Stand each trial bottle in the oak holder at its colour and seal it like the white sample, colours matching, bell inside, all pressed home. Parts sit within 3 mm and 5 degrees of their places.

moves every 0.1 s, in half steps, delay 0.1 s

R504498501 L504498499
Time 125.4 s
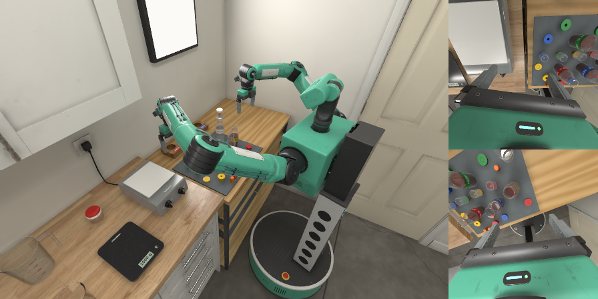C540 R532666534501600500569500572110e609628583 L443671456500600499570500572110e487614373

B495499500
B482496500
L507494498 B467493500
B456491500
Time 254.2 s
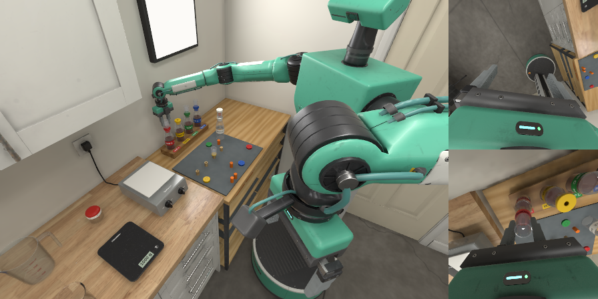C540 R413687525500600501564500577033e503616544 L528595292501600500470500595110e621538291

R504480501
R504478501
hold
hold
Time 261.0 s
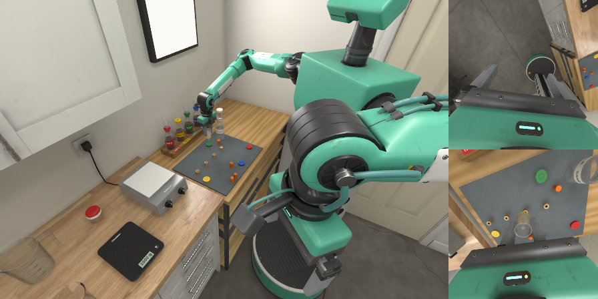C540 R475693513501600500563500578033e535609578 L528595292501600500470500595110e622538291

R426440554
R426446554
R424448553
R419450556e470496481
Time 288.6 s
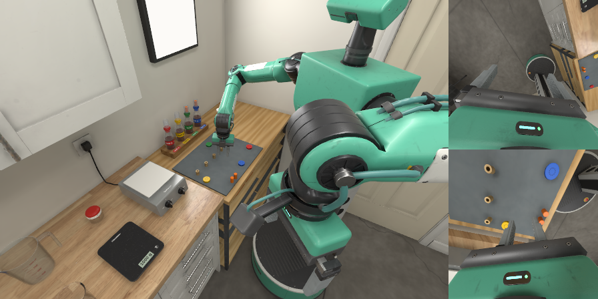C540 R501706472500600500599500487036e522626563 L528595292501600500470500595110e622538291

R548554428
R543558438
R531552459
R516540480
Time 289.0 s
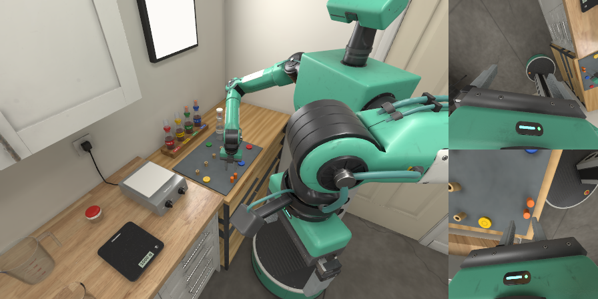C540 R511718458500600499599500484036e518640550 L528595292501600500470500595110e622538291

R506522493
hold
R501498502
hold
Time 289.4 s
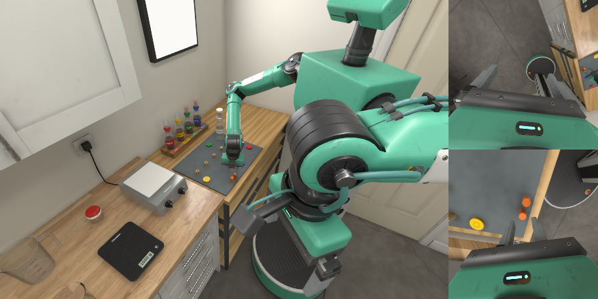C540 R512722456500600499599500484036e519644546 L528595292501600500470500595110e622538291

hold
hold
R501500502
R501500504
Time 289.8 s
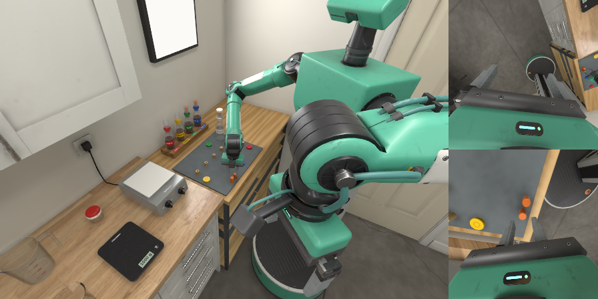C540 R512722456500600499599500484036e519644547 L528595292501600500470500595110e622538291

hold
hold
hold
R501516502
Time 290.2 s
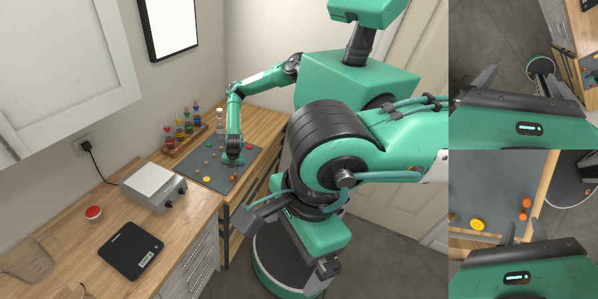C540 R512722456500600499599500484036e519644547 L528595292501600500470500595110e622538291

R499534502502502499500
R501536502
R501528502500500500500
R501516502
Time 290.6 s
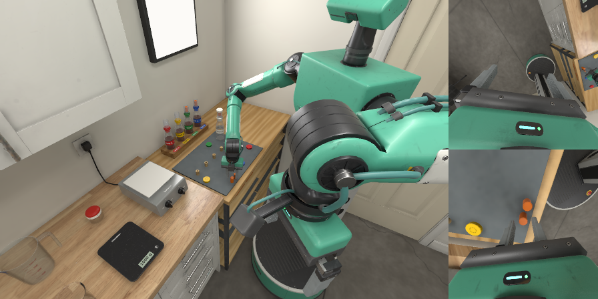C540 R512729456501600500599499483036e520647545 L528595292501600500470500595110e622538291

hold
hold
R502498501
R502498501500500500464
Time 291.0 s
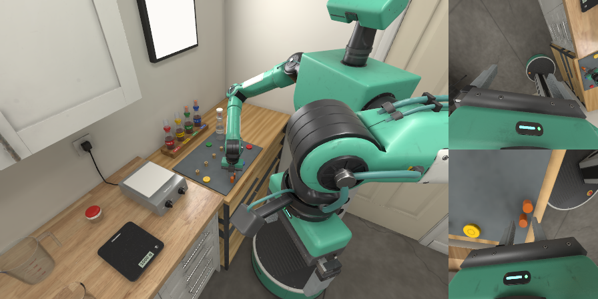C540 R512730456501600500599499483036e520647545 L528595292501600500470500595110e622538291

hold
hold
hold
R501496502
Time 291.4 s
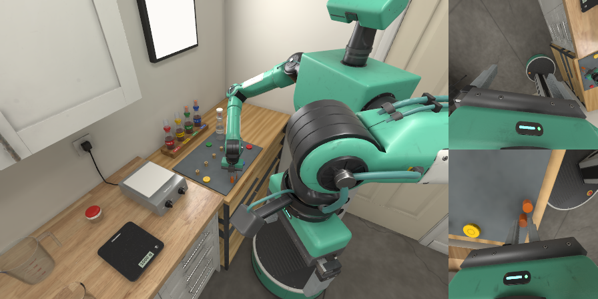C540 R512730456501600500599499483019e520647545 L528595292501600500470500595110e622538291

R499478504e491486504
R491458508
R475442520
R460432532
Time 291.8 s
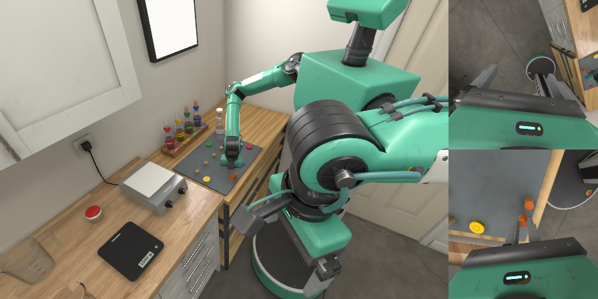C540 R510724457500600500599500483018e519644546 L528595292501600500470500595110e622538291

R444428542500494500500
R436432548500486500500
R433438551500480500500
R431440551500474500500
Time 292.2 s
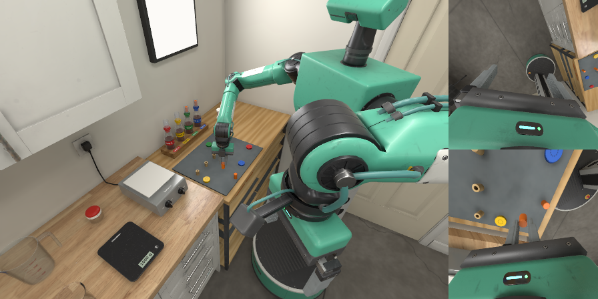C540 R496708468500600500600500493018e518630556 L528595292501600500470500595110e622538291

R431442551500470500500
R431444551500470500500
R428446554500468500500
R430448555500466500500
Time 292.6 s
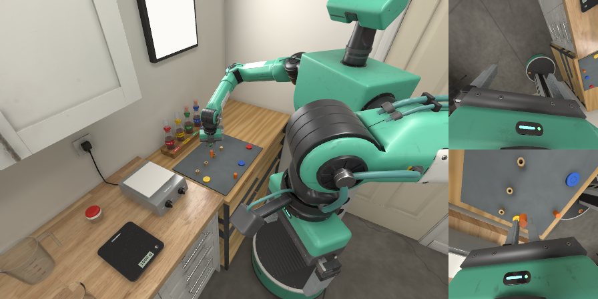C540 R482697477501600500599499513018e518623561 L528595292501600500470500595110e622538291

R430448555500464500500
R429450552501464502500
R429452552501464502500
R431454553500464500500
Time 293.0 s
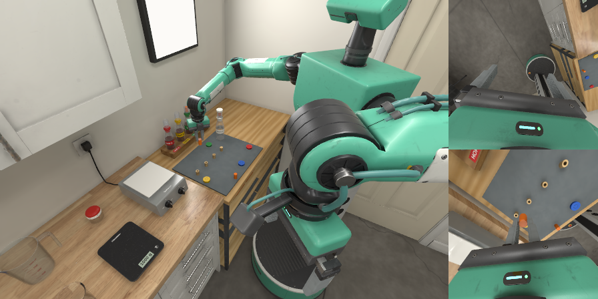C540 R466686489500600500592500539018e519616564 L528595292501600500470500595110e622538291

R426452554500464500500
R426452556502466501500
R426456556502468501500e484480489
R426456554500470500500
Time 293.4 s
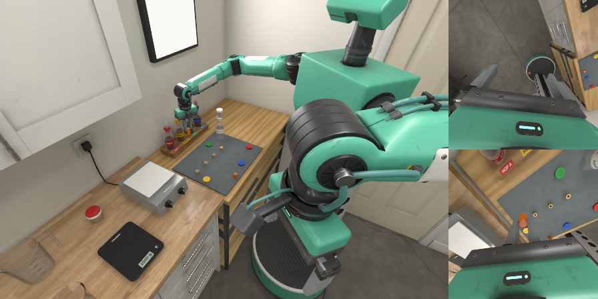C540 R447675502501600500577500564018e517610563 L528595292501600500470500595110e622538291

R426458554499474502500
R425460557501478502500
R423462557502484501500
R421466556500490500500
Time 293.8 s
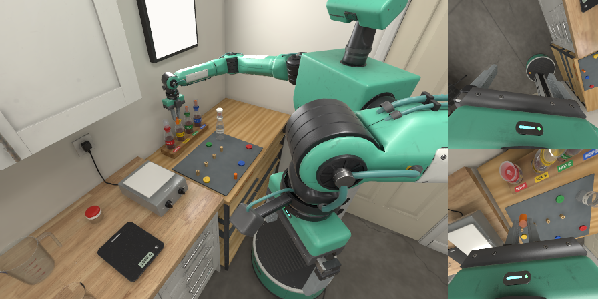C540 R430667514501600500565500576018e512608559 L528595292501600500470500595110e622538291

R424476555
R433490551
R452508536
R474518519
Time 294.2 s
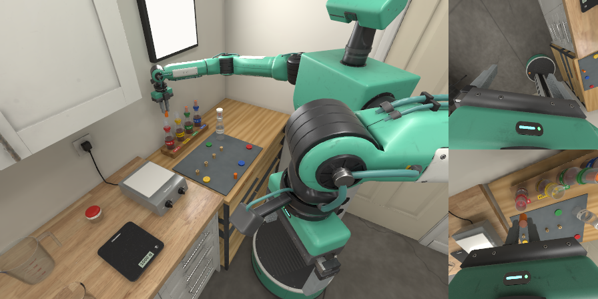C540 R416664524501600499564500577018e506607552 L528595292501600500470500595110e622538291

R491514508
R501504502501500502500
hold
hold
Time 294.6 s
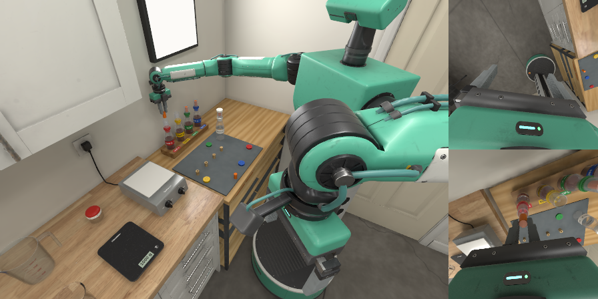C540 R413667526500600500564500577018e504608549 L528595292501600500470500595110e622538291

hold
hold
R502498499
R503498497
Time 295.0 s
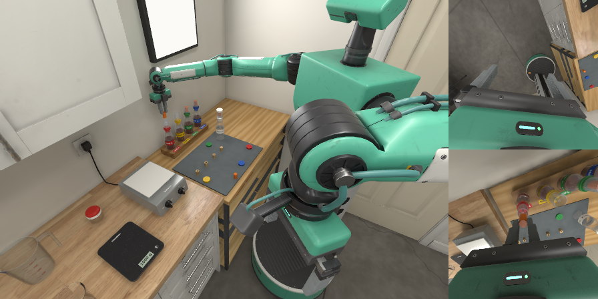C540 R413667526500600500564500577018e504608549 L528595292501600500470500595110e622538291

hold
hold
hold
R502514501
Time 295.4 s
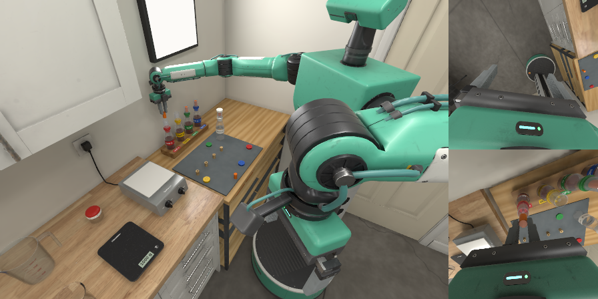C540 R413667525500600500564500577018e504608549 L528595292501600500470500595110e622538291

R502528501
R502532499
R502528501
R504522501
